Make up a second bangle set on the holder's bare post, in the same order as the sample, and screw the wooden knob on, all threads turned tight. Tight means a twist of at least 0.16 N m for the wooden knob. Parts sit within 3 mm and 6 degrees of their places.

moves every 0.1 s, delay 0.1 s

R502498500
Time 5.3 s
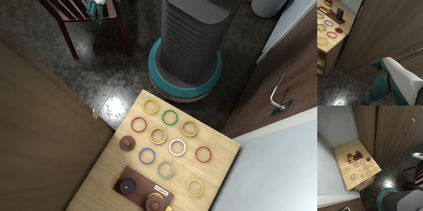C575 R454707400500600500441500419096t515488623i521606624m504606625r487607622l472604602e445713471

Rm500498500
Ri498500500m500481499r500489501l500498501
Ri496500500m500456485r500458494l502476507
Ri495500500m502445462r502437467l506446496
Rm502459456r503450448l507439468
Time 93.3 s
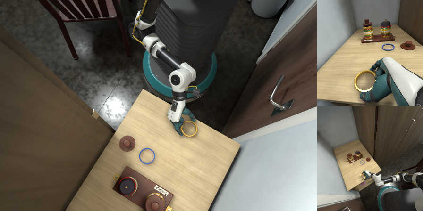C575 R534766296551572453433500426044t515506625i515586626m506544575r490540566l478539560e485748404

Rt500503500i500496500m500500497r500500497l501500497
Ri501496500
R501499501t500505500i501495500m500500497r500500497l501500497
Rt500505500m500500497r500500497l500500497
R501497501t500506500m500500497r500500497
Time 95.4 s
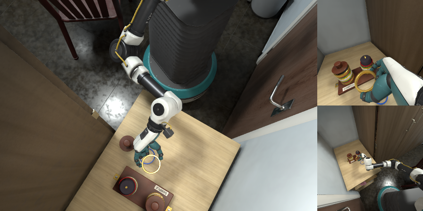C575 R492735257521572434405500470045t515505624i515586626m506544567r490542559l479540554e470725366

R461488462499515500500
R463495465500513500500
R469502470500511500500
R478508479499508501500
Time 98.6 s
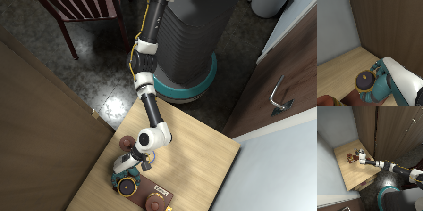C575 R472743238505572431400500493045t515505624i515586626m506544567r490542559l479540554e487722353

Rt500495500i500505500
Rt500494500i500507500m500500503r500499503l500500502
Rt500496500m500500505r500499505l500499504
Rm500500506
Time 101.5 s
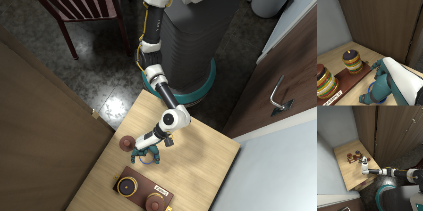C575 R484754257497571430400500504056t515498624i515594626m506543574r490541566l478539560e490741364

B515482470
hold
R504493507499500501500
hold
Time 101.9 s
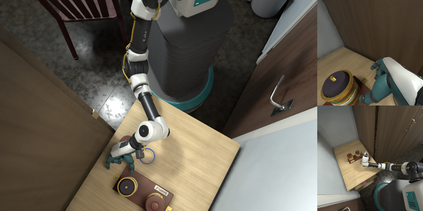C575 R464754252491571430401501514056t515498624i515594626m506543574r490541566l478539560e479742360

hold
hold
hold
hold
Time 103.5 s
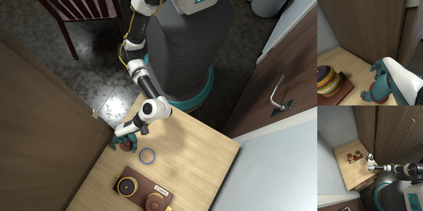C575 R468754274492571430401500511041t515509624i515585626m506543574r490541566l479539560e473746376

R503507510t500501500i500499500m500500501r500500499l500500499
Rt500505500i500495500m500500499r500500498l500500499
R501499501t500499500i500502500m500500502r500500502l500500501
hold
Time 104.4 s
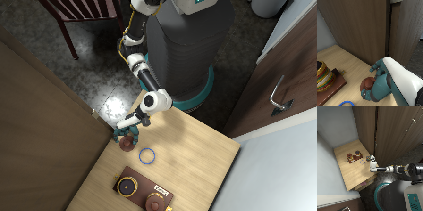C575 R469757280493572431401500511038t515511624i515583626m506543574r490540566l478539559e472747382

hold
hold
R501504502t500505500i500495500
R502510502i500490500
R501514502i500496500
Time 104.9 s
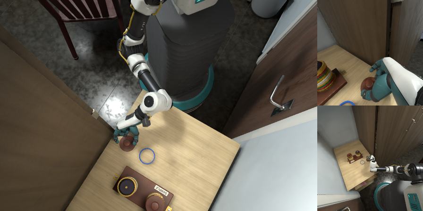C575 R469757279493572431401500510036t515512624i515582626m506543574r490540566l478539559e472747381

R501512501t500504500i500495500
R501509501
R501506501t500504500
Rt500502500i500496500
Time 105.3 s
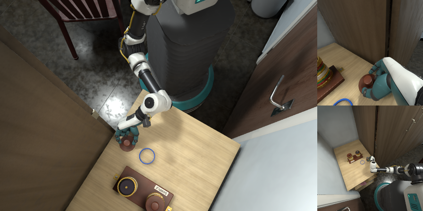C575 R469763280493572431401500511027t515517624i515575626m506543574r490540566l478539559e474748383

Rt500505499i500493499m500500497r500500497l501500498
Rt500501500i500500499m499500500r500500499l501500500
Ri500502500m500500501r500500501
hold
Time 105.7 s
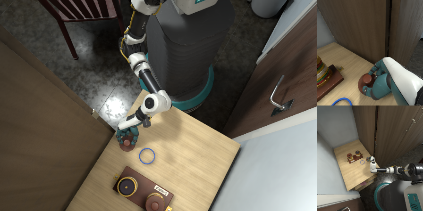C575 R469763280493572431401500511020t515521624i515570625m506543573r490540565l479539558e474748384

Rt500511500i500490500r500500501
Rt500504499i500496499m500500499r500500499
Rt500504500i500496500m500501500r500500499
Rt500502500i500498500
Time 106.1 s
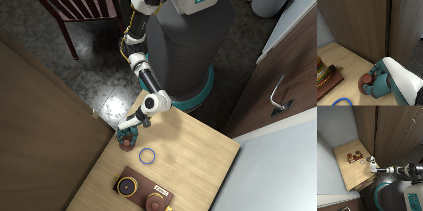C575 R469763280493572431401500511015t515525625i515568625m506543574r490540566l479539559e474748384

Rt500507499i500493499m500500499r500500499l500500499
Rt501511497i501489497m500500497r500500497l500500497
R501496500t501511497i502488497
R501490500t501511497m500500497r500500497l501501497
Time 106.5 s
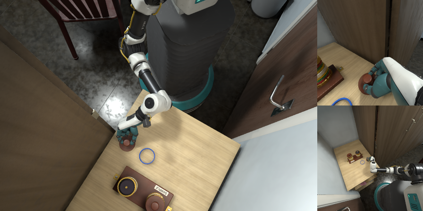C575 R469763280493572431401500511014t515527624i515567625m506544573r490540565l479539558e474748384

R501481497500498500500m500500497r500500497l501501498
R501472491500495500500i501489497m500500497l501501498
R501466481500490500500m500500497r500500497l500500498
R501463471500484500500
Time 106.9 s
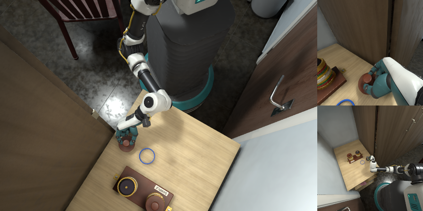C575 R469758278495572431400500508013t515527624i516566625m506544569r490540561l479540555e472747382

R501462464500480500500m500500497r500501497l500500498
R501461460500479500500
R501462461500479500500m500500497r500501498l500501498
R501462460500479500500
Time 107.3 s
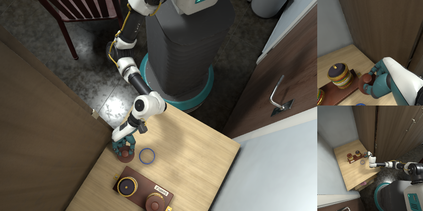C575 R470744265511572432401500485013t515527624i515566625m507544566r490541558l479540553e461739371

R501465459500478500500
R502468456500478500500m500501498r499501499l500501499
R502476456499480500500
R502488460499483500500
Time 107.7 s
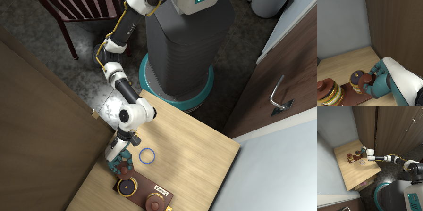C575 R470732249530572438410500457014t515527624i515566625m507544563r490541557l478541551e452727360

R502499468499487500500r500502499
R502506480500493500500
R501507491500497500500
R501504498
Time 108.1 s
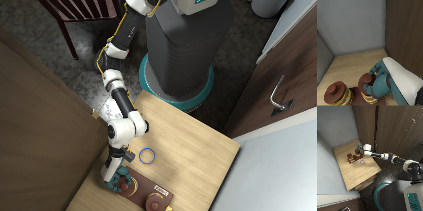C575 R471730236541572444419500442014t515527624i515566625m507545562r490543556l478542551e455725352

hold
hold
hold
R501499503
R501501503
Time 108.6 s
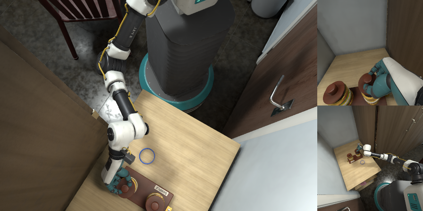C575 R471731235541572444419500441014t515527624i515566625m507545562r490543555l478542551e457725352

R500502503
R500503502
R501504502
R501504501
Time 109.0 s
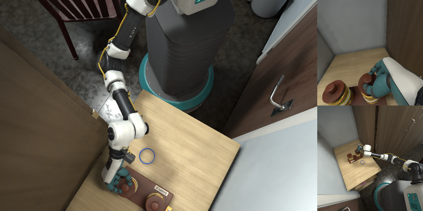C575 R471732236541572444419500441014t515527624i515566625m507545562r490543555l478542551e456726353

R501504501
R500503501
hold
hold
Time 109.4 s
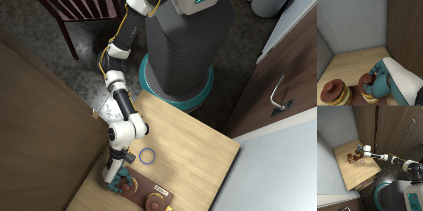C575 R471735236541572444419500441014t515527624i515566625m507545562r490543555l478542551e457726353

R501498501
hold
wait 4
R501498502500508500500
R502498502500516500500
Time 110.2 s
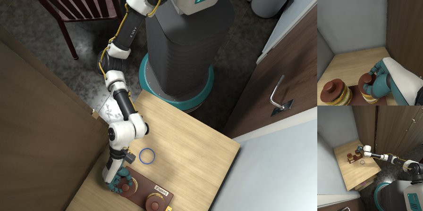C575 R471735236541572444419500441014t515527624i515566625m507545562r490543555l478542551e457726353

R504498503500521500500
R504498502500522500500
R504498502500522500500
R503498502500522501500
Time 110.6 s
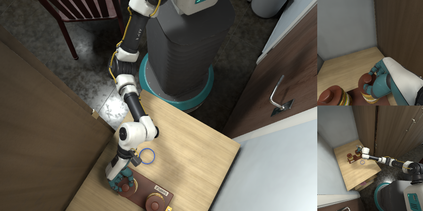C575 R472735236527572436408501462014t515527624i515566625m507545562r490543555l478542551e468731350

R503498502500522501500
R503498502500521500500
R503498502499514500500
hold
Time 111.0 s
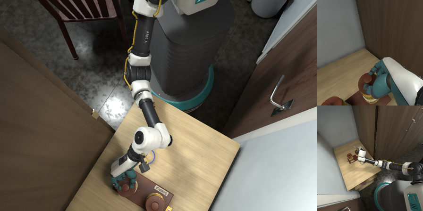C575 R472735236508572431401500489014t515527624i516566625m507545562r490543555l478542551e483733345

hold
hold
hold
hold
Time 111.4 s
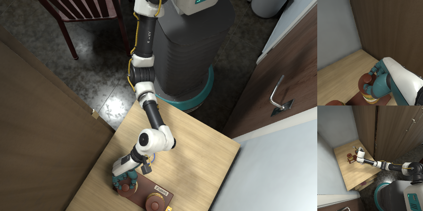C575 R472735236504572431400500494014t515527624i515566625m507545562r490543555l478542551e485733344

R500498502
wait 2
R500497502t501506499i501494499
R500496502501499501500t499500500i500500501
R500496501503494503500t500498500i500502500
R499496500505487506500t500496500i500504500
R499496500506483507500t500490500i500511499m500499503r500499502l500499501
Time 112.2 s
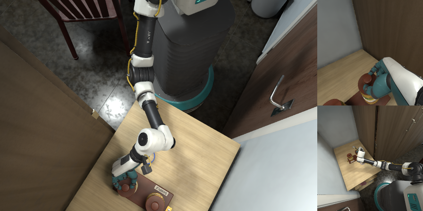C575 R472734236505574433401498490017t515525624i515568626m507545562r490543555l478542551e485733344

R499497501507482508500t500478500i500523500m500499506r500496504l501498505
R500497500507482507500t500480500i500521500m500500507r500499505l500499504
R500497500507482508500i500513500m500500506r500499503l501498504
R500497499507482508500m500500505r500501504l501499504
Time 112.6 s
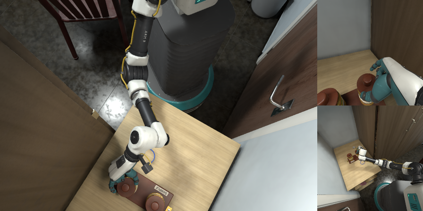C575 R472734236513581442406490466048t515504624i515591626m507544569r490541560l478540555e479732346

R500497500507482508500m500499504r500500504l501499504
R500496500507482507500
R500496500507482507500m500500502r500500502
R500497499507482508500l500500501
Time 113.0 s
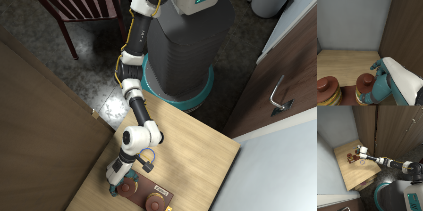C575 R472734236517587454419486444052t515501624i515592626m507543573r490541564l479539559e473730346

R501497499507482508500r500499501
R501497499507482508500r500499501
R501497500507482507500
R500497500507482507500
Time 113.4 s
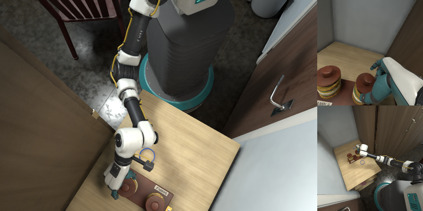C575 R472734236517593467436484425052t515501624i515592626m507544574r490540566l479539560e469727344

R500497500507482508500
R501497501507482508500
R502497503507482508500
R502497505507482508500
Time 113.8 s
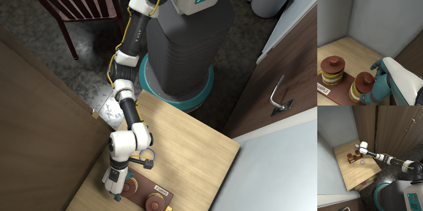C575 R472734236514597480457487410052t515501624i515592626m507544574r490540566l479539560e467723342

R502497506507482507500
R501500508507483507500
R501502508507482508500
R502504508507482508500
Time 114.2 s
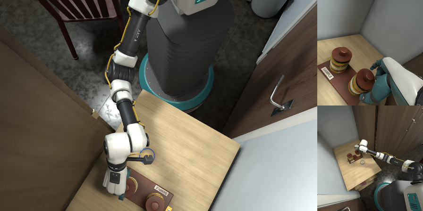C575 R472734238507599491481493402052t515501624i515592626m507544574r490540566l479539560e465720340

R502504508507483507500
R502504508505489505500
R501504507i500499500
R501504505
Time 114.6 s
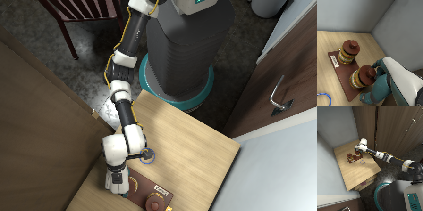C575 R472736241499600499500499400054t515501624i514596625m507544574r490540566l479539560e465719339

Ri501494501
R501503503i501492501
Ri501491501
Ri501490501
R497503504i502489501
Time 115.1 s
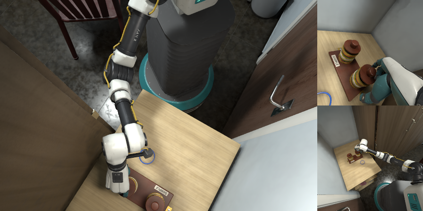C575 R472736241499600499500499400054t515501624i514598624m507544574r490540566l479539560e465719340

R490504505i502488502
R484505509i502487502
R482505514
R487505519i500486501
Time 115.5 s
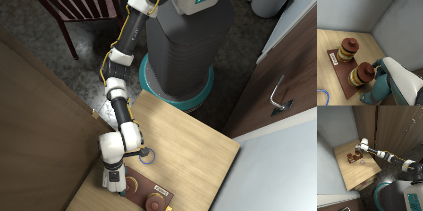C575 R468736243499600498501498400054t515501624i516597625m507544574r490540566l479539560e461718341

R494505523i500485501
R502505524
R508505522i502488501
R513506518i502490501
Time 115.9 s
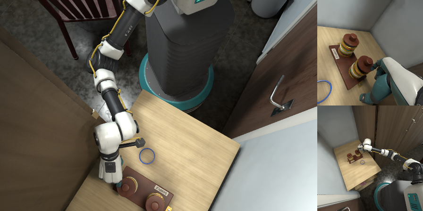C575 R466736250499600497500497400050t515501624i514590625m507544574r490540566l479539560e450716348

R517506514i502492501
R519506508
R521506502i502492501
R521506496
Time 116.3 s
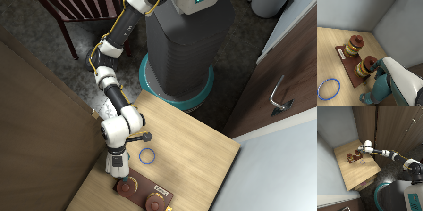C575 R472736254499600497500497400051t515501624i515590625m507544574r490540566l479539560e449717351

R518506490i502493501
R514506486
R508506483i502495501
R502507482i502498501
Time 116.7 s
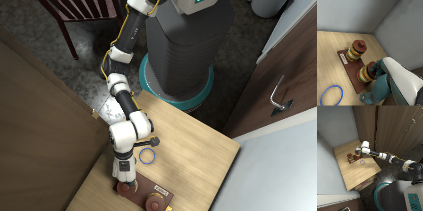C575 R478735249499600498500498400049t515501624i515586626m507544574r490540566l479539560e460722346

R495507482i501500501
R489507485i500504501
R483508489i499505500
R479507496i499504499
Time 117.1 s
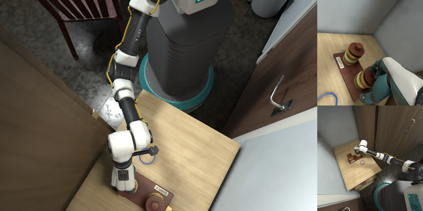C575 R477735243500600498501498400049t515501624i517587627m507544574r490540566l479539560e466721340

R478507502i499501499
R480506509i499499500
R483506515
R488505519i498495501
